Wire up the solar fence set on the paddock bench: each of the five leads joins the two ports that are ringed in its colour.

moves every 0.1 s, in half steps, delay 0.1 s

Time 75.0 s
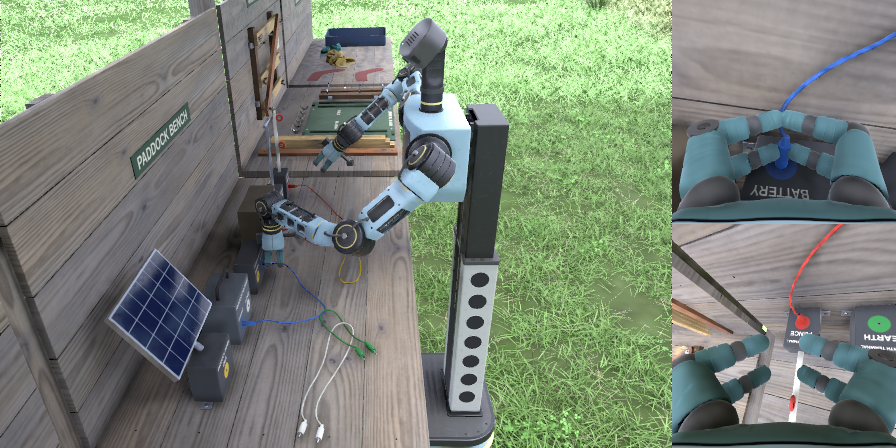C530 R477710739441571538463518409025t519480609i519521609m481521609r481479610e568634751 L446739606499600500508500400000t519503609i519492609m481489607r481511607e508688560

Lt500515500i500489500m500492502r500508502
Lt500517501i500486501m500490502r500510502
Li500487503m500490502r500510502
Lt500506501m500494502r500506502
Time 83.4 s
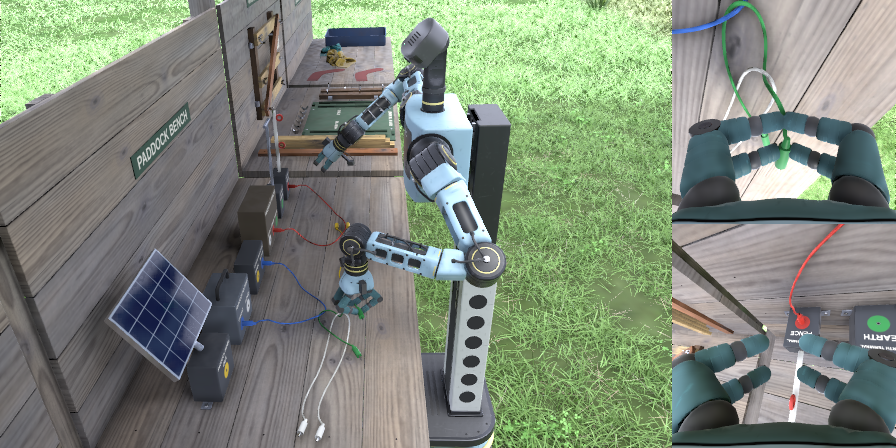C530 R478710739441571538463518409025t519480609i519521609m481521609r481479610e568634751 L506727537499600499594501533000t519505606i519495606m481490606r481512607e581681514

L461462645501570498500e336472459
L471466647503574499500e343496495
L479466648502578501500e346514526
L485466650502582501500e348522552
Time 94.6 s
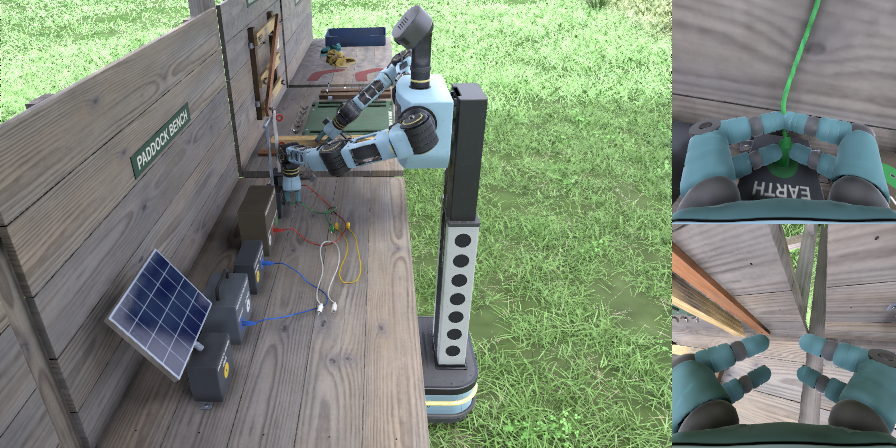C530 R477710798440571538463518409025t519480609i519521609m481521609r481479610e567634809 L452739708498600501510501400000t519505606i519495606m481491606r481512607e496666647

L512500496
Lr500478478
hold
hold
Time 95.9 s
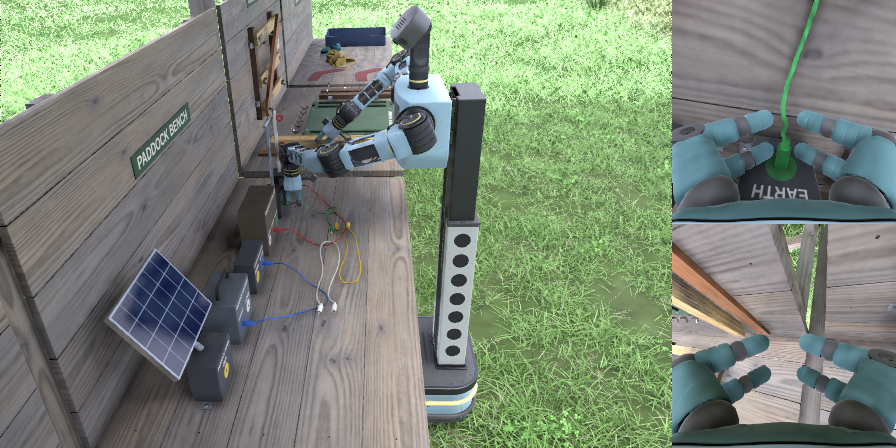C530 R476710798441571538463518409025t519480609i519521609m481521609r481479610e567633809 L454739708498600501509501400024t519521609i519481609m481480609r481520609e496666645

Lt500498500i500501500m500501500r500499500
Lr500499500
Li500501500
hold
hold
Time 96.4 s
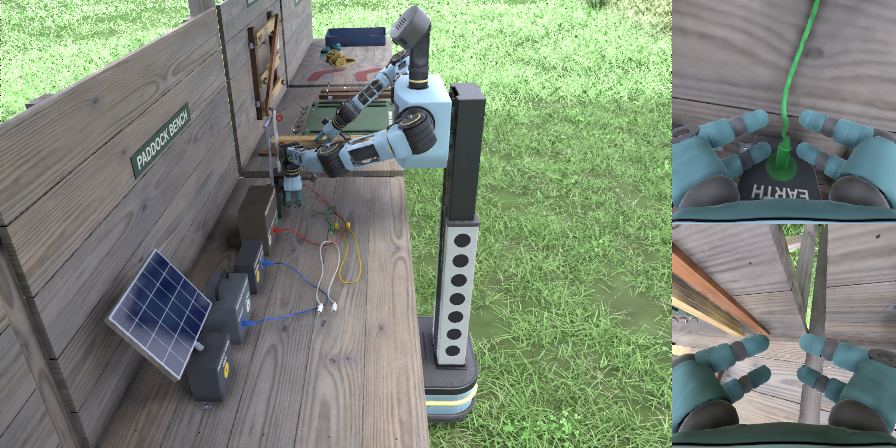C530 R476710798441571538463518409025t519480609i519521609m481521609r481479610e567633809 L453739708498600501510501400026t519521609i519479609m481480609r481521609e496666645

hold
hold
hold
L504498495
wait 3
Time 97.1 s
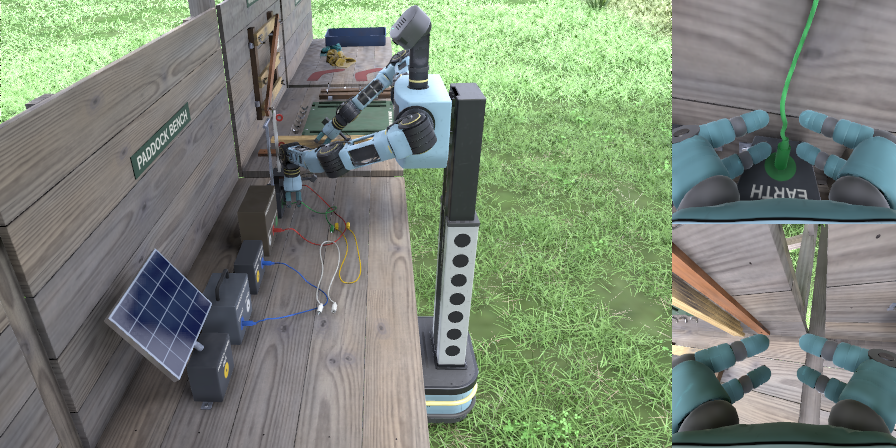C530 R476710798441571538463518409025t519480609i519521609m481521609r481479610e567633809 L454739707498600501510501400026t519521609i519479609m481480609r481521609e495666644

hold
L520470497
L540444495500496500500e481482459
L560428494506482506500e474478431
L574432490511462510500e479488421
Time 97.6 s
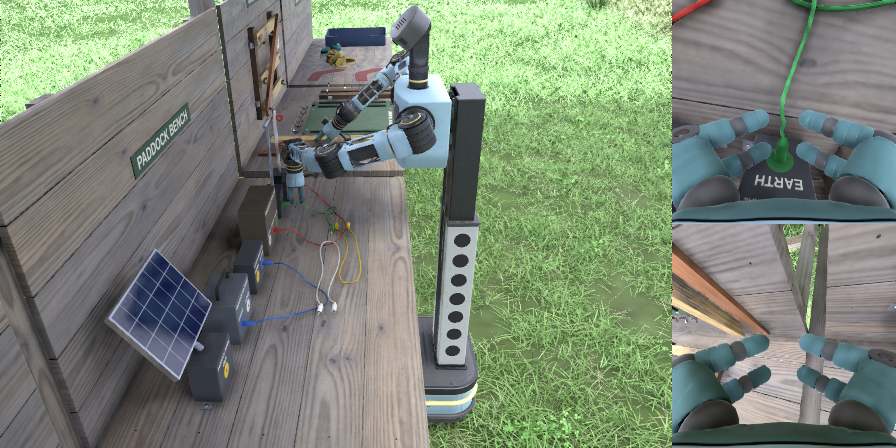C530 R476710798441571538463518409025t519480609i519521609m481521609r481479610e567633809 L457734707498600501511501401026t519521609i519479609m481480609r481521609e494665641

L579452479518440510500
L577472468519426507500
L568492458515418501500
L559504453512414496500
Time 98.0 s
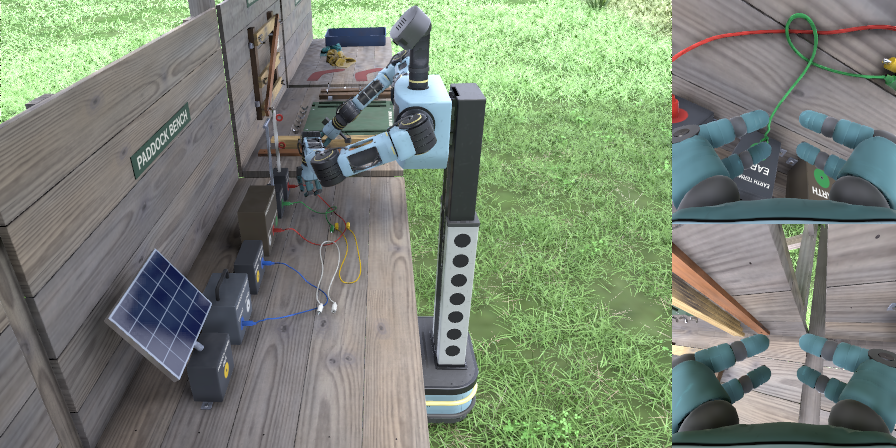C530 R476710798441571538463518409025t519480609i519521609m481521609r481479610e567634809 L470726704490599508544512411026t519521609i519479609m481480609r481520609e491665626

L550510448510412491500
L547512445508412490500
L546516442504414489500e522528450
L547520438501416485500e523526453
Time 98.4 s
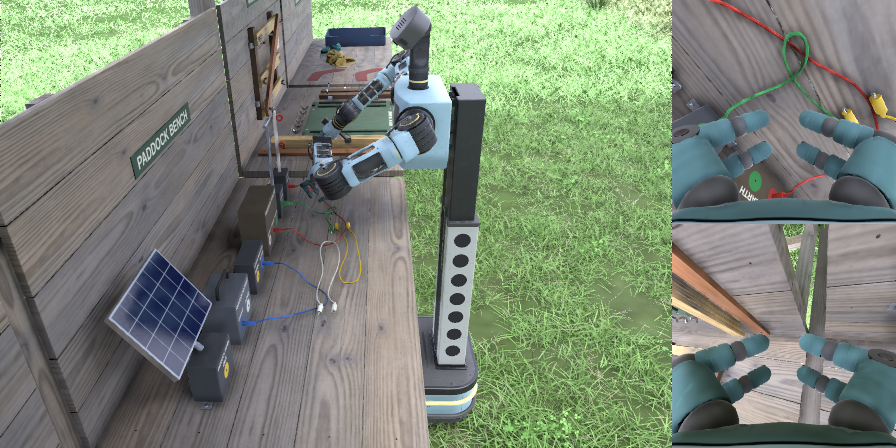C530 R476710798441571538463518409025t519480609i519521609m481521609r481479610e567634809 L478728695490599508583513445026t519521609i519479609m481480609r481520609e494671616

L547524434495424483500
L548524432490434480500
L544522441489456483500
L536516453493474489500
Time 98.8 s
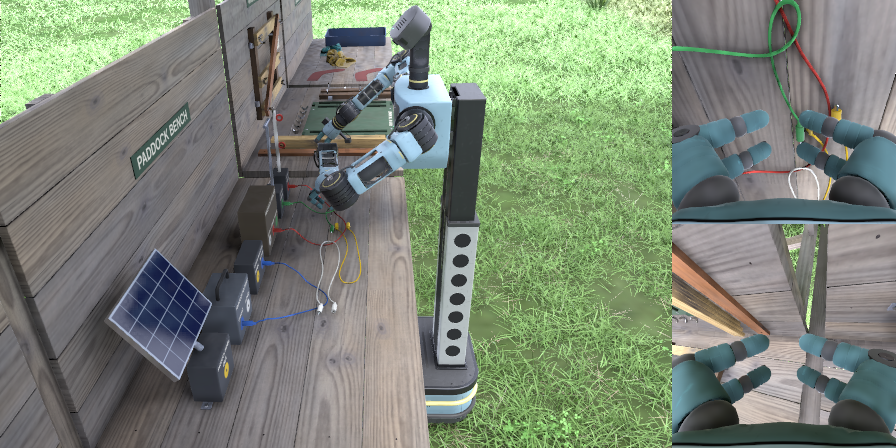C530 R476710798441571538463518409025t519480609i519521609m481521609r481479610e567634809 L487732684497600503599503486026t519521609i519479609m481480609r481520609e499676608

L523508472
hold
L504500495
hold
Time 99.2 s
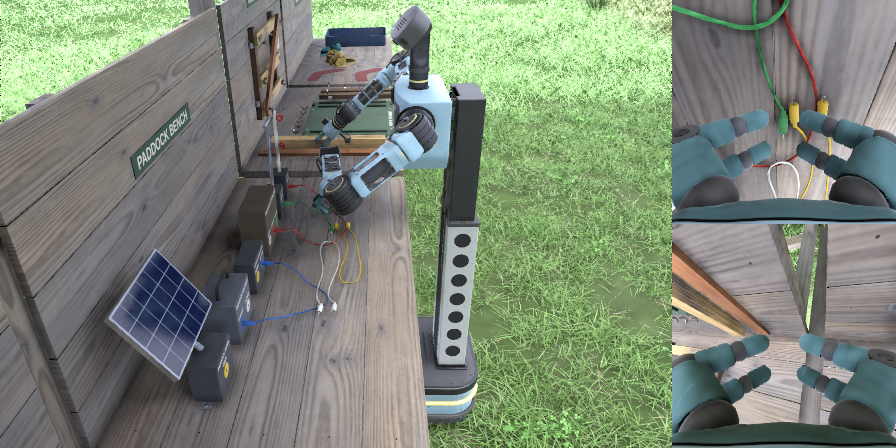C530 R476710798441571538463518409025t519480609i519521609m481521609r481479610e567634809 L490733680500600500600500494026t519521609i519479609m481480609r481520609e501677604

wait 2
L491518495500502500500
L483536494500506500500
L479552493500506500500
L483554494500506500500
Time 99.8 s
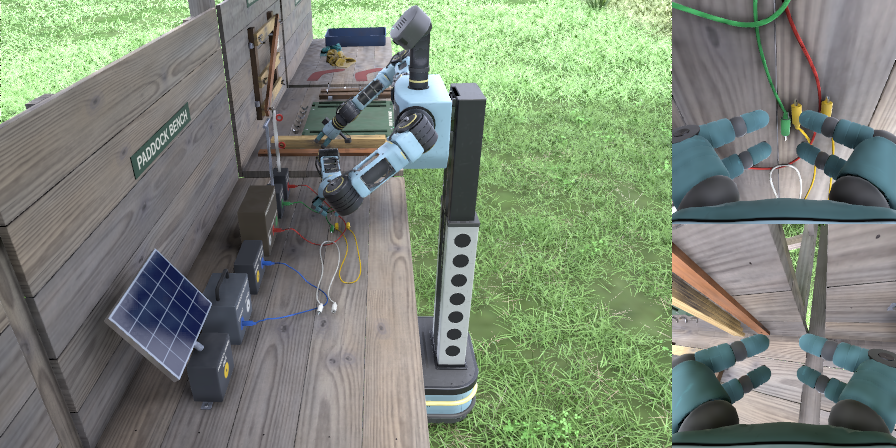C530 R476710798441571538463518409025t519480609i519521609m481521609r481479610e567634809 L489736679500600500600500492026t519521609i519479609m481480609r481520609e501678604

L491548495
L497536497
L501522498
hold
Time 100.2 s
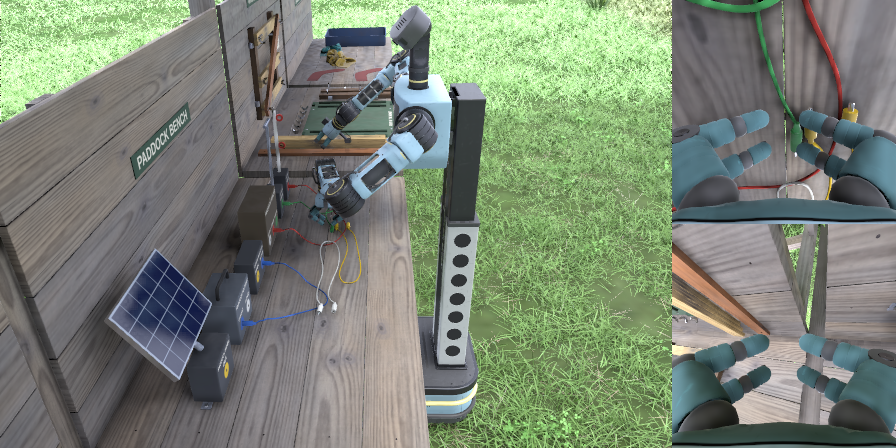C530 R476710798441571538463518409025t519480609i519521609m481521609r481479610e567634809 L486744679501600500599499490026t519521609i519479609m481480609r481520609e502680605

hold
hold
hold
hold
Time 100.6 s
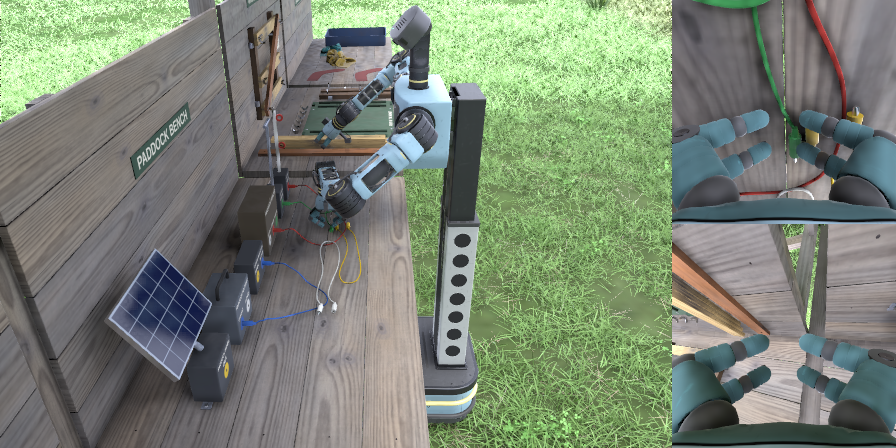C530 R476710798441571538463518409025t519480609i519521609m481521609r481479610e567634809 L486746679500600500599500490026t519521609i519479609m481480609r481520609e503680605

L494498498
L486498497
L477498498
L475500498
L477500498
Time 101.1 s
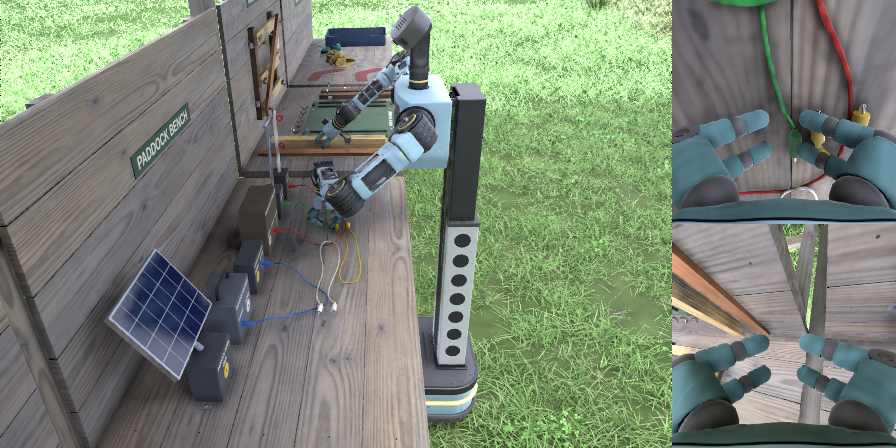C530 R476710798441571538463518409025t519480609i519521609m481521609r481479610e567634809 L484746679500600500599500490026t519521609i519479609m481480609r481520609e502680605

L479500499
L485498499
L492494497
L501478498
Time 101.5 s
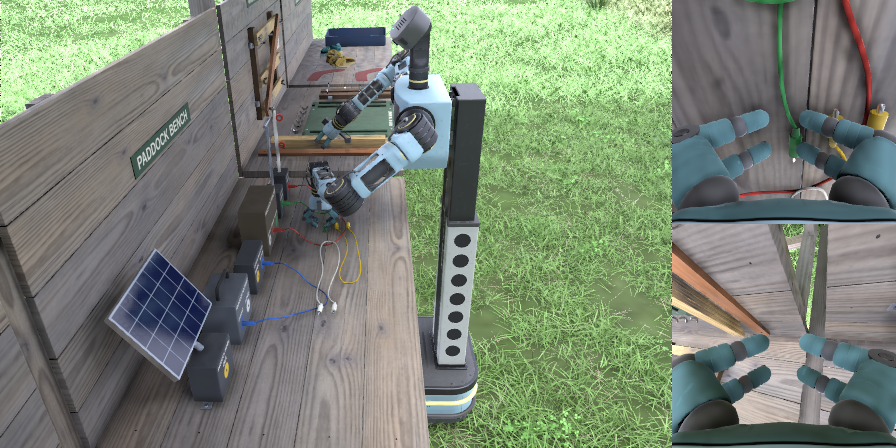C530 R476710798441571538463518409025t519480609i519521609m481521609r481479610e567634809 L480746679501600500599499490026t519521609i519479609m481480609r481520609e502679606

L507458498e489482494
L516446502
L523446502
L527456503
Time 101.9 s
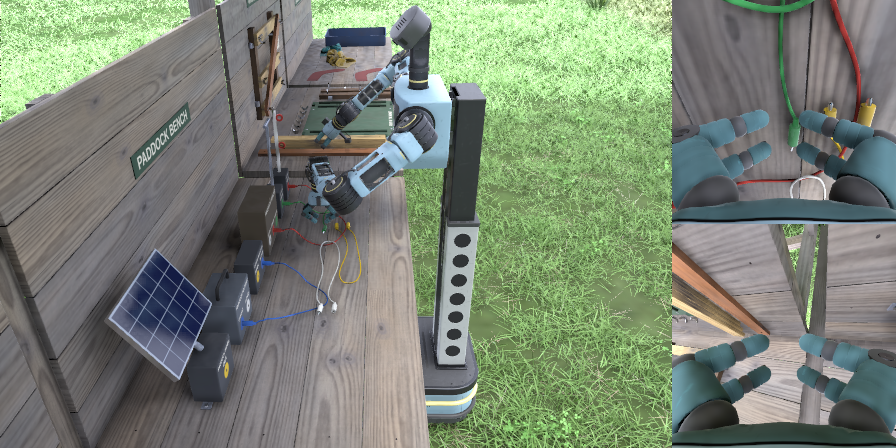C530 R476710798441571538463518409025t519480609i519521609m481521609r481479610e567634809 L481740679500600500599500490026t519521609i519479609m481480609r481520609e500677605

L523466502
L517480500
hold
hold
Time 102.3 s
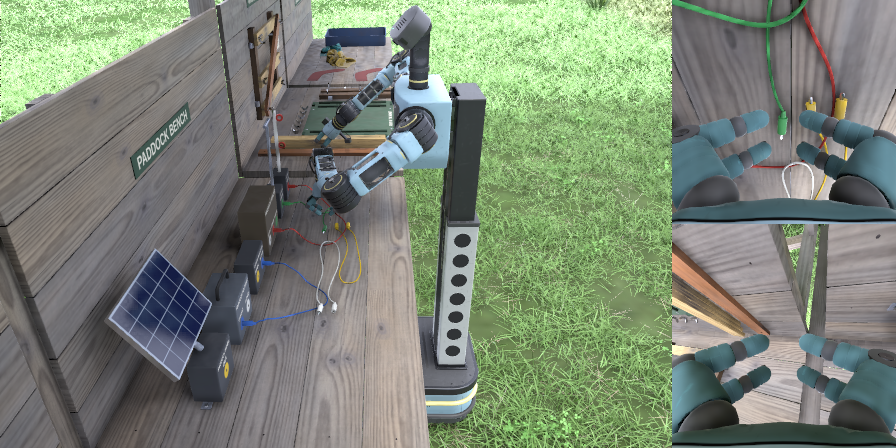C530 R476710798441571538463518409025t519480609i519521609m481521609r481479610e567634809 L484734680500600500599500490026t519521609i519479609m481480609r481520609e500676604

hold
L499524497500502500500t500502500i500498500m500498500r500502500
L497548497500504500500
L497566497
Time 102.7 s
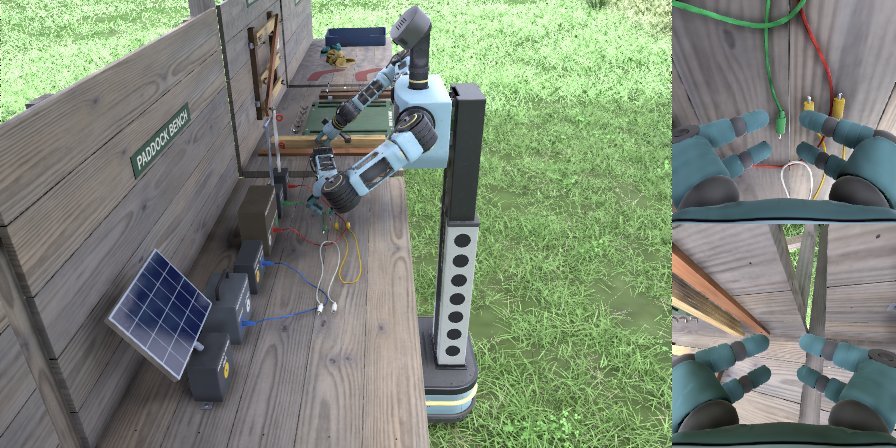C530 R476710798441571538463518409025t519480609i519521609m481521609r481479610e567634809 L485734680500600500599500489026t519521609i519479609m481479609r481521609e500676605

L497568497499504502500
L499558497
L501544498
L503526497
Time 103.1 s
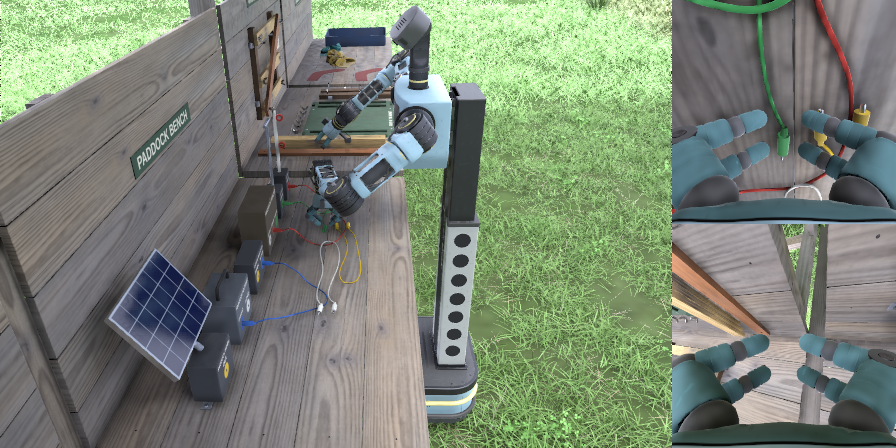C530 R476710798441571538463518409025t519480609i519521609m481521609r481479610e567634809 L484746680500600500599500487029t519523609i519477609m481478609r481522609e502680606

hold
hold
hold
Lt500495500i500505500m500505500r500496500
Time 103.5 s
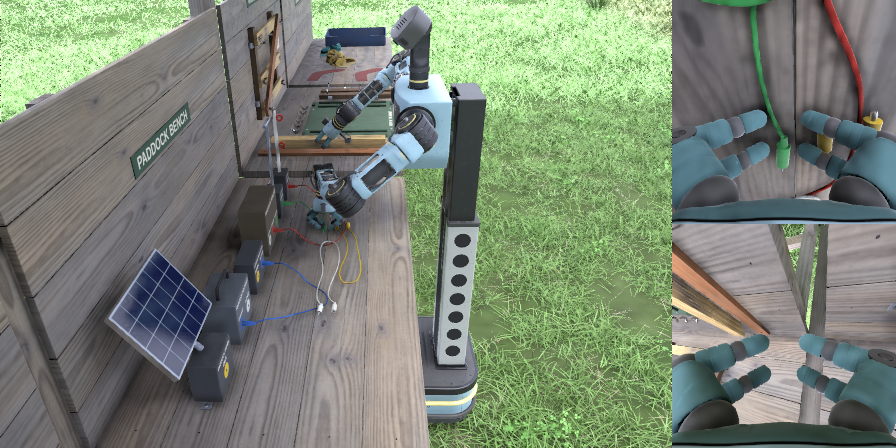C530 R476710798441571538463518409025t519480609i519521609m481521609r481479610e567634809 L484748679500600500599500487029t519522609i519477609m481478609r481522608e503681606

hold
hold
L501504498t500496500i500504500m500504500r500496501
Lt500496501i500504501m500504501
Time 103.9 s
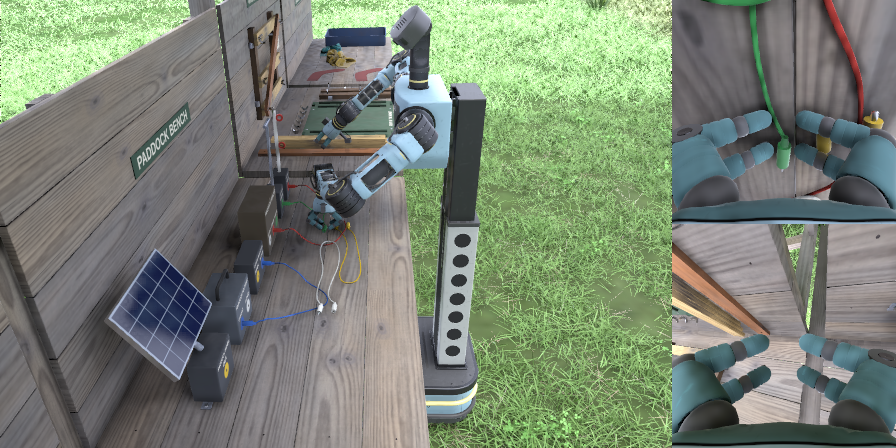C530 R476710798441571538463518409025t519480609i519521609m481521609r481479610e567634809 L484749679500600500599500487020t519517608i519482608m481482608r481518608e503681606

Lt500496501i500504501m500504501r500496501
Lt500496501i500504501m500504501r500496501
L501504496500500500500t500496501i500504501m500504501r500496501
Lt500495500i500505500m500500501r500501500
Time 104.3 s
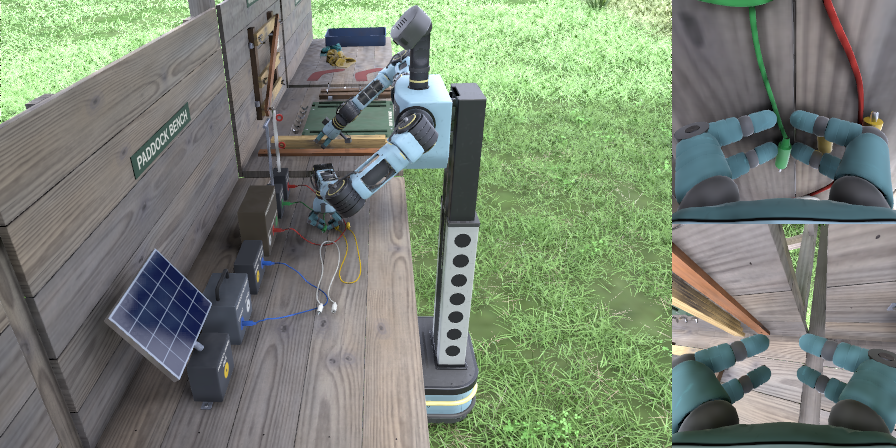C530 R476710798441571538463518409025t519480609i519521609m481521609r481479610e567634809 L484749680500600500599500487010t519512609i519486609m481486609r481514609e503681606

Lt500495500i500505500m500499500r500501500
Lt500495500i500505500
Lt500495501i500505501
Lt500496501i500504501
